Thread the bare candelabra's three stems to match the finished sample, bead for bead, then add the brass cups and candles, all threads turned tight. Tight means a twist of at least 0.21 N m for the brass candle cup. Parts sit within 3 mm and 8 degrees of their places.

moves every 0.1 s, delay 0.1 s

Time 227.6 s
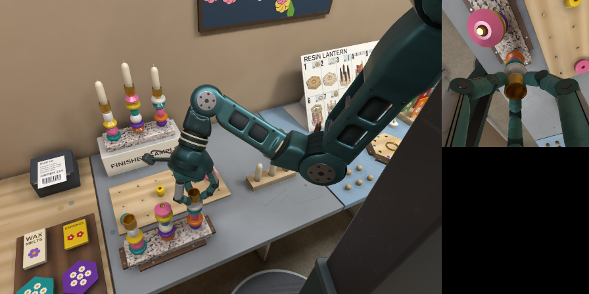C543 R487640354502600500575498567027t500478652i518511653m480512653e559602347

R501500500501557501500t500512495i484491492m516491492
R500500500501553501500i485491492
R499499499500535501500m514492493
hold
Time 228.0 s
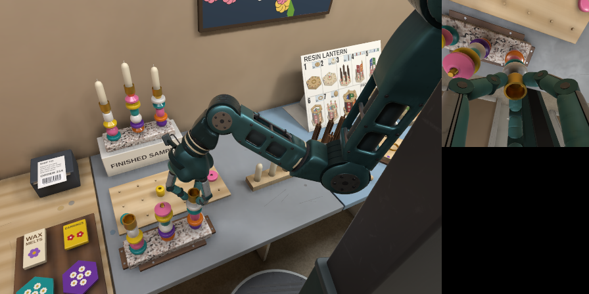C543 R487640354501600499600499503024t500480652i518510652m482511652e566603344

hold
hold
R500499499501498500500t500505498i493495497m507496497
R500499499501497500500t500499500i499500500m501500500
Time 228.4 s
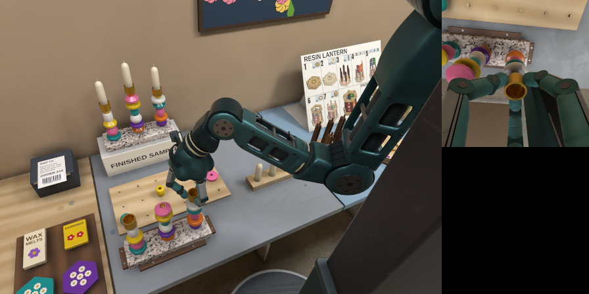C543 R487640354501600500600499502025t500480652i518510652m482511652e566603344

R500500499500493500500i501500500m499500500
R500500500500487500500t500499500i501501500m499501500
R500500500500470500500t500498500i501501500m498501500
R500500500500453500500i501500500
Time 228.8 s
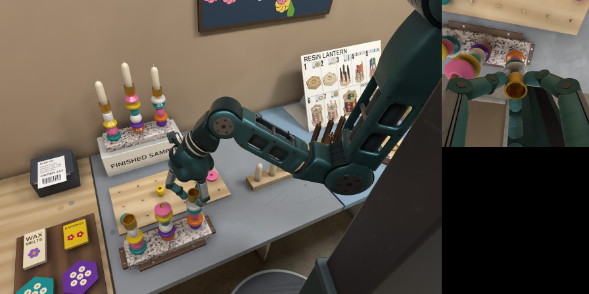C543 R488640354501600500597499524029t500477652i520512653m480511652e565603345

R499499501500445500500i500500499
R499499501500443500500i500500499
R499499500500442500500
R500500500499446499500i501501500
